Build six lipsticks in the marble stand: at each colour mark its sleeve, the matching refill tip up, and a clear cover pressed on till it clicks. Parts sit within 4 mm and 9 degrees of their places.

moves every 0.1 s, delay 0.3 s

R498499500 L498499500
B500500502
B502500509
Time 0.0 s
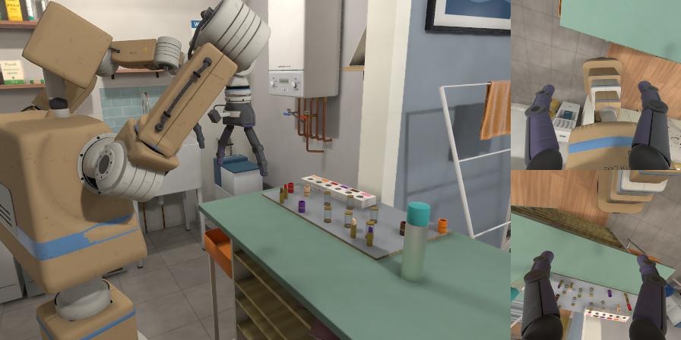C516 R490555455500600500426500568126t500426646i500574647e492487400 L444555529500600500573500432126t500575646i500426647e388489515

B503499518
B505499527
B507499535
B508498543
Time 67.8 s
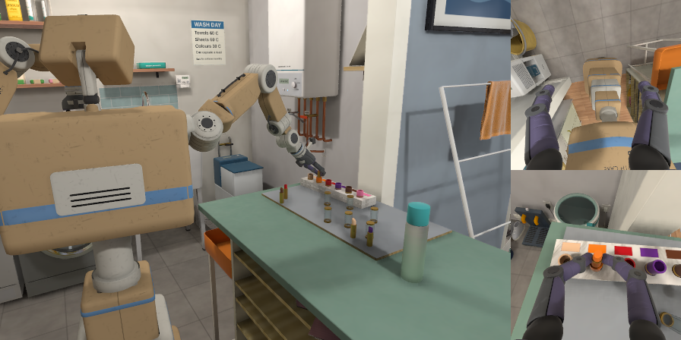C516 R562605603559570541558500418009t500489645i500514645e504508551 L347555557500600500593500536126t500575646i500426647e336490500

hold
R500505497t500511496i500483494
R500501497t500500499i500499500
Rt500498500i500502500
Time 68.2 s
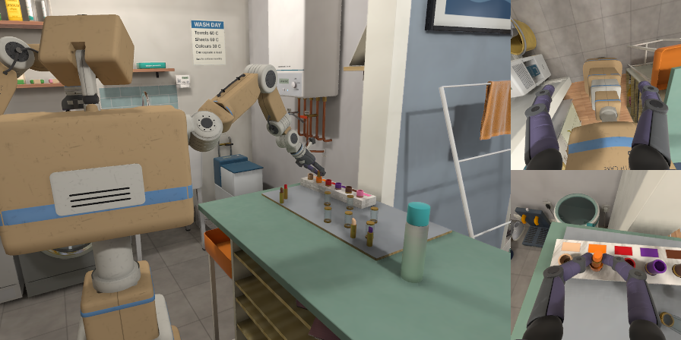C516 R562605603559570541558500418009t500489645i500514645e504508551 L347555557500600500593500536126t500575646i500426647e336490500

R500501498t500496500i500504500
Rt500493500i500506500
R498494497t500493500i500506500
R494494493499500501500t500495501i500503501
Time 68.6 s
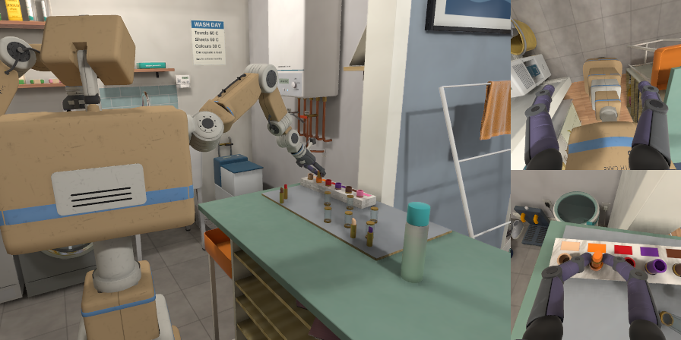C516 R563606603558571541558500418014t500486645i500517646e504508550 L348555557500600500593500536126t500575646i500426647e336490500

R488495488498501503500e502492492
R479493480496502507500e505485484
R471491472494502510500e509481475
R465490466492502511500e513481469
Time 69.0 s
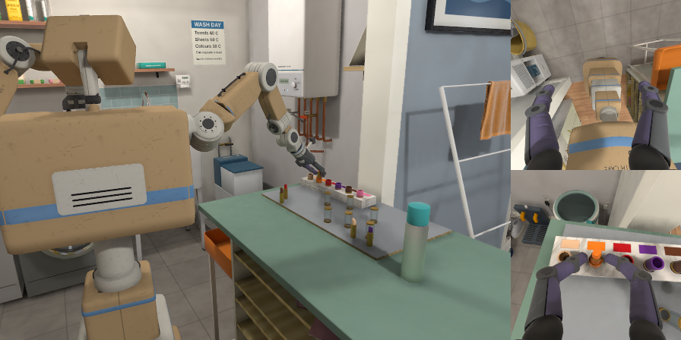C516 R560605601556573539557500418026t500478646i500522647e504505548 L347555557500600500593500536126t500575646i500426647e335489500

R462492464491502512500e516487467
R462494465492503512500e516492469
R462497464491503512500e515496473
R462499464491502512500e511497478
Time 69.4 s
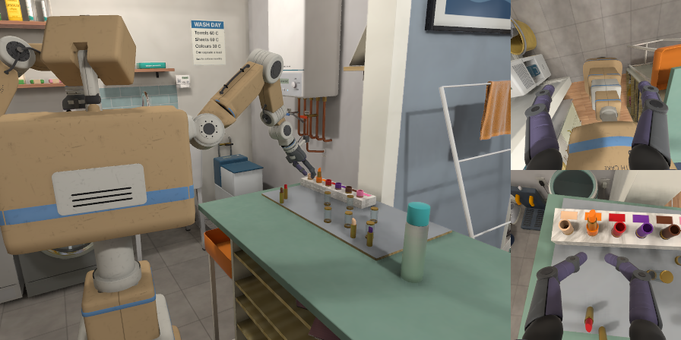C516 R546602588545584531555501416026t500478646i500521647e509497535 L347555557500600500593500536126t500575646i500426647e335489500

R463500465491502512500
R468501469492503511500e504498488
R475502476494502508500e510505490
R485502485496501505500e509507494
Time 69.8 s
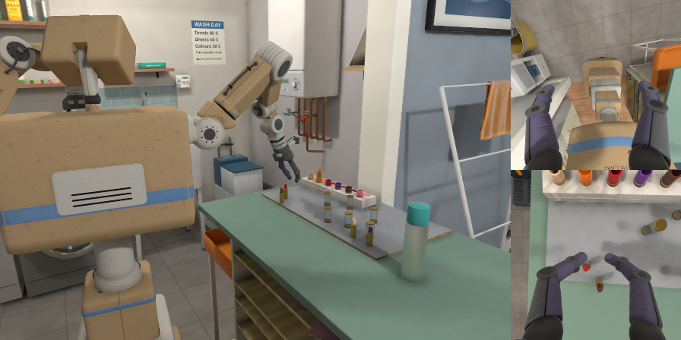C516 R529602573530593519552501415026t500478646i500521647e513494524 L348555557500600500593500536126t500575646i500426647e335489500

R494501493e504504500
Re501502502
R499499499500500501500
R499499499
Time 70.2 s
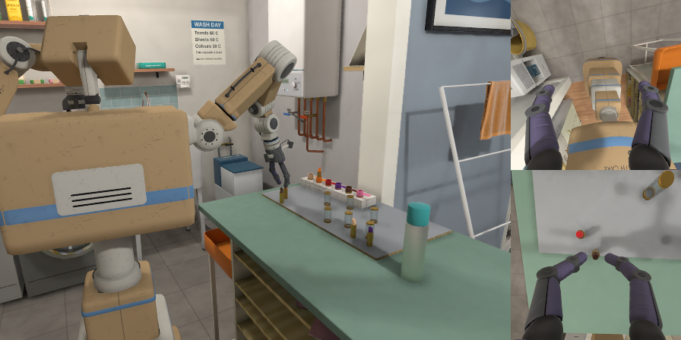C516 R522603567523596513551500414026t500478646i500521647e515495521 L348555557500600500593500536126t500575646i500426647e335490500

hold
hold
hold
R500508498
R500517498
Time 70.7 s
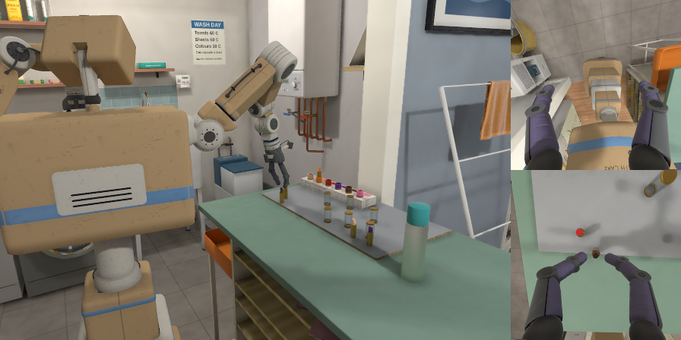C516 R521604567522597513551500414026t500478646i500521647e516496520 L348555557500600500593500536126t500575646i500426647e335490500

R500519499
R500516499t500505500i500495500
R499510499
R499505498t500505500i500495500
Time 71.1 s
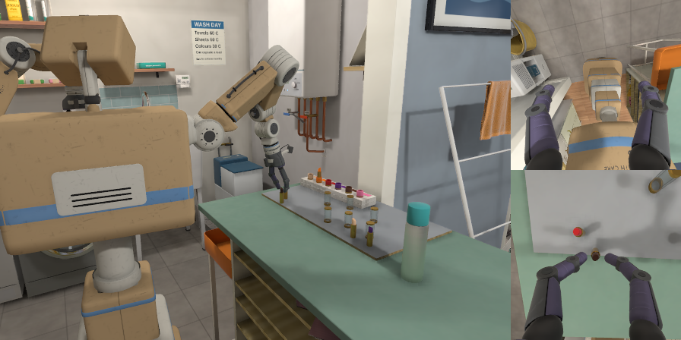C516 R521610567522597513551500414026t500478646i500521647e518500523 L348555557500600500593500536126t500575646i500426647e335490500

Rt500505500i500494500
Rt500505500i500495500
Rt500501500i500499500
Rt500503498i500494497
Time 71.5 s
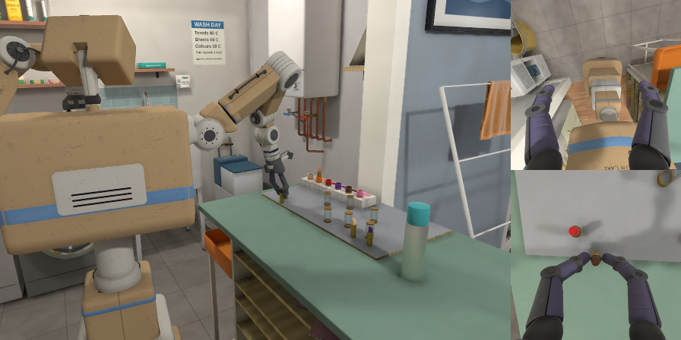C516 R521613567522597513551500414015t500484646i500516647e519502525 L347555557500600500593500536126t500575646i500426647e335489500

Rt500507497i500489495
Rt500509496i500486494
Ri500488495
Ri500487495
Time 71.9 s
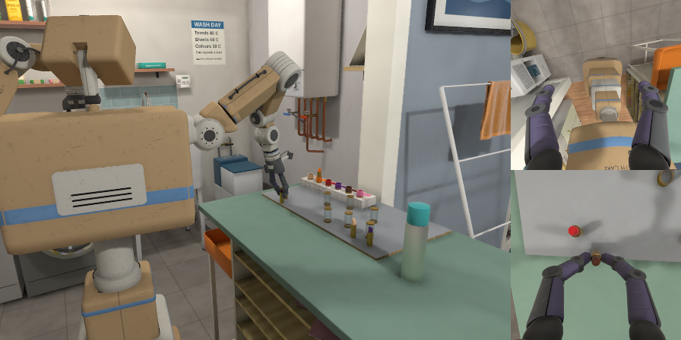C516 R521613567522597513551500414012t500485646i500514646e519502525 L347555557500600500593500536126t500575646i500426647e335490500

R500497499t500511496i500484494
R505492499t500517492i500474487
R512484500t500521489i500469483
R523474500t500521489
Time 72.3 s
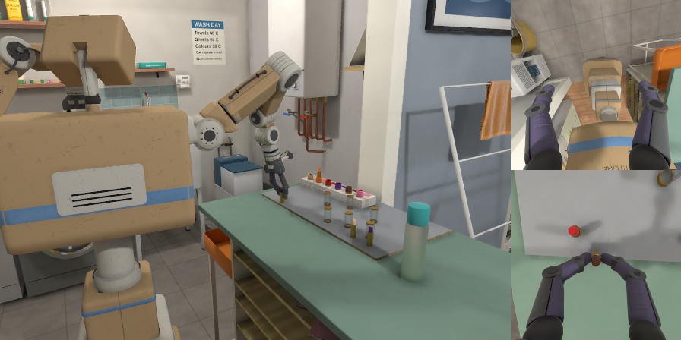C516 R521613567522597513551500414011t500486646i500514646e519502525 L347555557500600500593500536126t500575646i500426647e335490500

R533467500i500469483
R541467501
R545472501
R547482501
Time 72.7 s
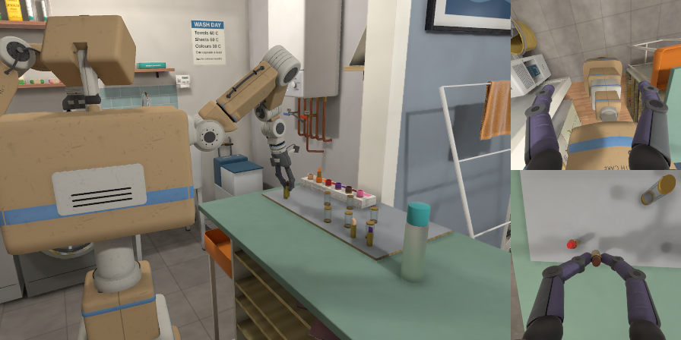C516 R531603567522597513551500414010t500487645i500513646e517497518 L347555557500600500593500536126t500575646i500426647e335489500

R546492502
R545497501
R545498501
R545498501
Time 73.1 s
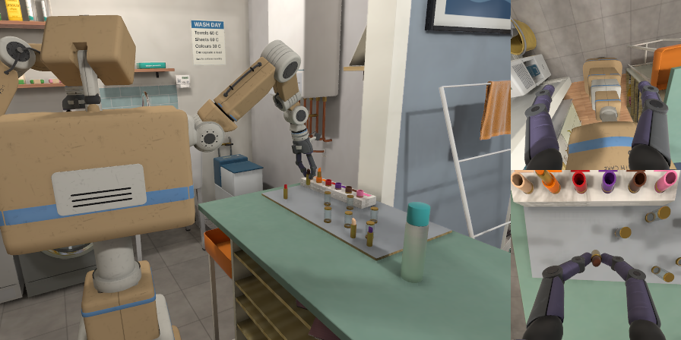C516 R551596568521597513551500414010t500487645i500513646e518496515 L348555557500600500593500536126t500575646i500426647e335490500

R545498501
R543498501
R538499501
R527502500
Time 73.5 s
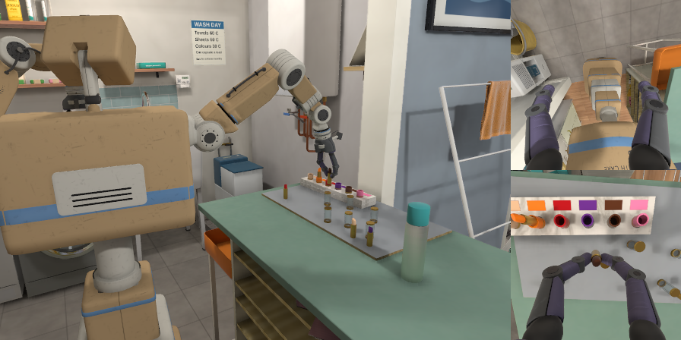C516 R571596568521597513551500414010t500487645i500513646e522503519 L347555557500600500593500536126t500575646i500426647e335490500

R516504499
R507503498
hold
R499498499
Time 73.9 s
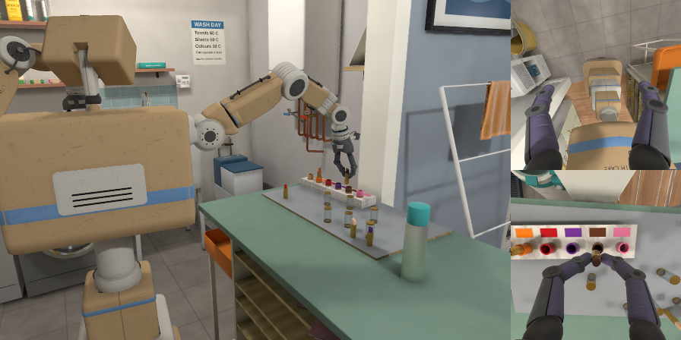C516 R584597569521597513551500414010t500487645i500513646e524510524 L348555557500600500593500536126t500575646i500426647e335489500

hold
hold
R499500499
R499501499
R500502499
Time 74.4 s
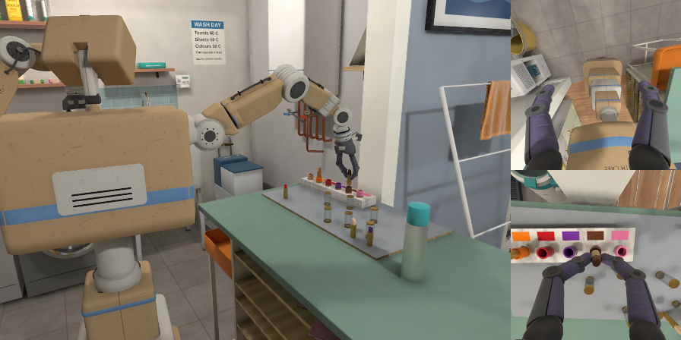C516 R585598569522597513551500414010t500487645i500513646e525511524 L347555557500600500593500536126t500575646i500426647e335489500

R500503498
R499504498
R499503498
R499503498
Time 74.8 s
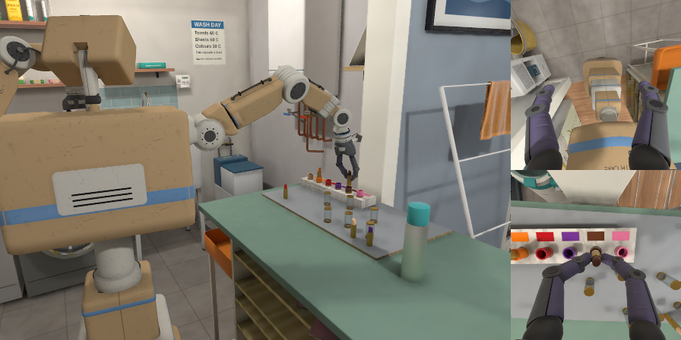C516 R585599569522597513551500414010t500487645i500513646e525512525 L347555557500600500593500536126t500575646i500426647e335490500

R499505498
R499506498
R499507498
R499508498
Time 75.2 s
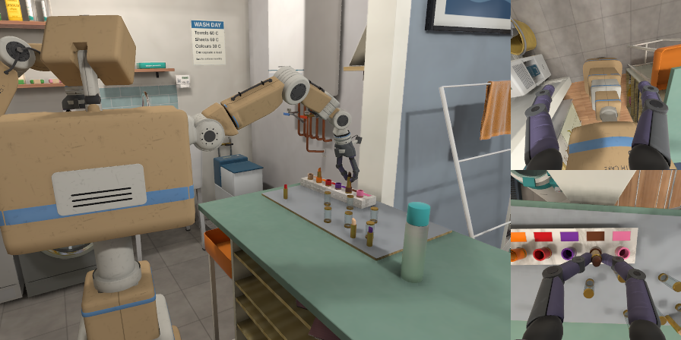C516 R585601569522597513551500414009t500487645i500514646e526513525 L347555557500600500593500536126t500575646i500426647e335490500

R499509498
R499510498
R499510498
R499511498
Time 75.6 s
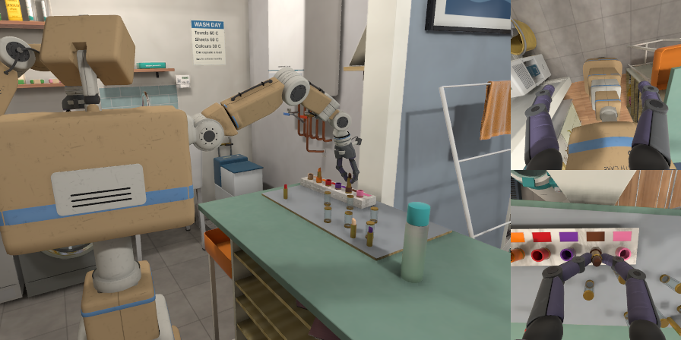C516 R585602569523596513551500414009t500488645i500514646e526514525 L347555557500600500593500536126t500575646i500426647e335490500

R498511498
hold
R498507498
hold
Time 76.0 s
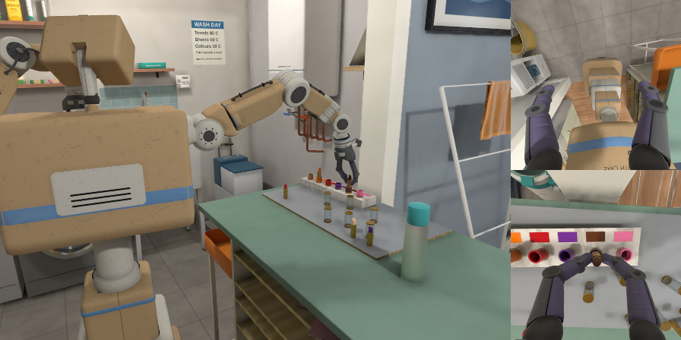C516 R585604569523596513550500414009t500488645i500514646e526515525 L347555557500600500593500536126t500575646i500426647e336490500

hold
hold
R499503498t500515494i500475488
R498500498t500505498i500491497
R498500498t500499500i500501500
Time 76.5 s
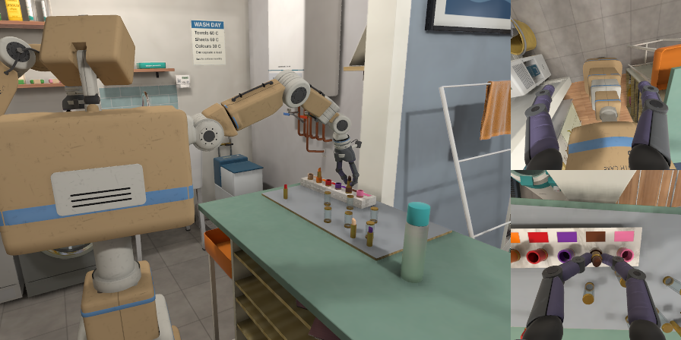C516 R585605569523596513550500414009t500488645i500514646e526515525 L347555557500600500593500536126t500575646i500426647e336490500

Rt500497500i500503500
R499499498t500496500i500504500
R499496498t500493500i500506500
R499487498
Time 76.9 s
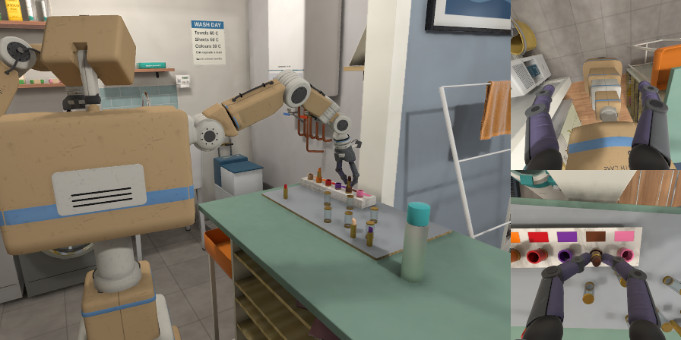C516 R585605569522597513551500414014t500485645i500516646e526515525 L348555557500600500593500536126t500575646i500426647e335490500

R498479498
R497474498t500499501
R493476499500499500500
R482483501500497500500
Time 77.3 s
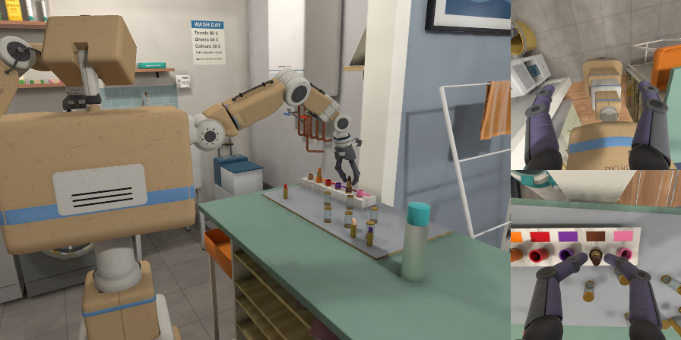C516 R585600569522597513551500414026t500478645i500521646e525512525 L348555557500600500593500536126t500575646i500426647e335489500

R468493503500495500500
R456497504500493500500
R448498505500491500500
R446498505500491501500
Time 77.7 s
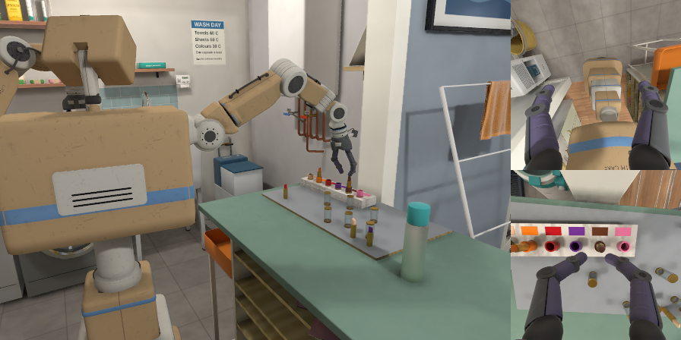C516 R577594570522597514554500416027t500478646i500522646e522505522 L348555557500600500593500536126t500575646i500426647e335490500

R445499505500491501500
R446499506500491501500
R446500506500491501500
R448508505500491501500
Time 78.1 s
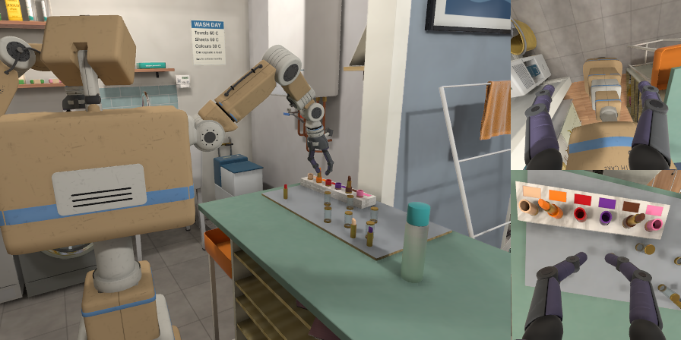C516 R554594574520596517565500424027t500478646i500522646e517496518 L347555557500600500593500536126t500575646i500426647e335490500

R451516504500491501500
R464520503500493501500
R477519502500496501500
R489511500
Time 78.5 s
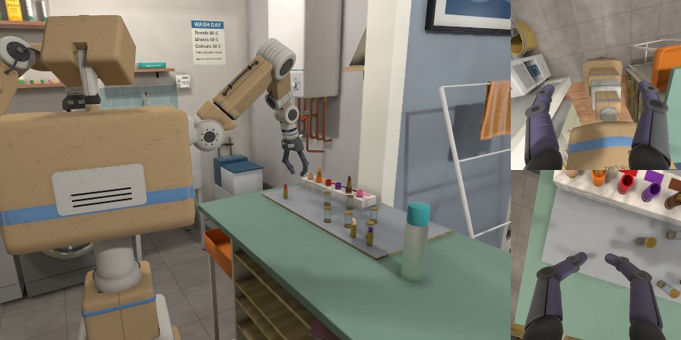C516 R532598577518597519574500433027t500478646i500522646e514494520 L347555557500600500593500536126t500575646i500426647e335490500

R496502499
hold
hold
R500508499
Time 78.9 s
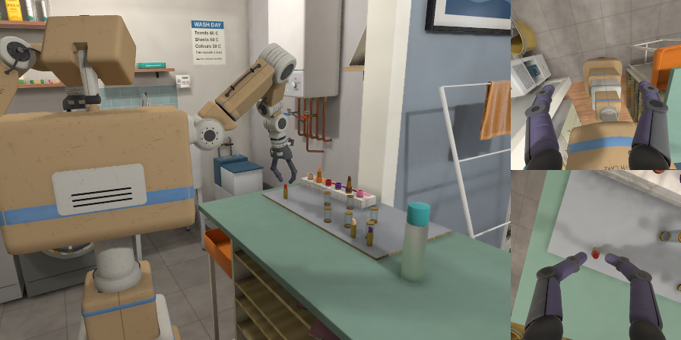C516 R526604578516597519577500436027t500478646i500522646e515497523 L348555557500600500593500536126t500575646i500426647e335489500

R500517499
R500520499
R500517498t500505500i500496500
R500510498
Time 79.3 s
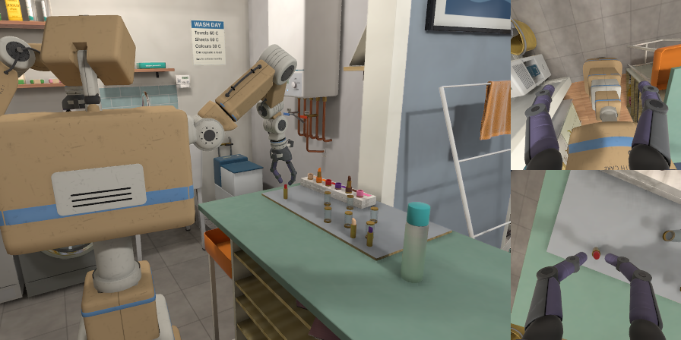C516 R526607578516597519577500436027t500478646i500522646e517499525 L347555557500600500593500536126t500575646i500426647e335490500

R499505498t500505500i500496500
Rt500505500i500496500
Rt500505500i500496500
Rt500505500i500496500
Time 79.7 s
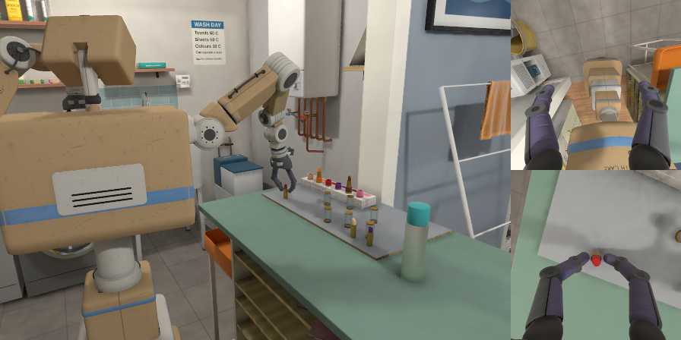C516 R526613578516597519577500436018t500483646i500518646e519503527 L347555557500600500593500536126t500575646i500426647e335489500

Rt500502499i500498499
Rt500504498i500493497
Rt500507496i500488495
Rt500508496i500487495
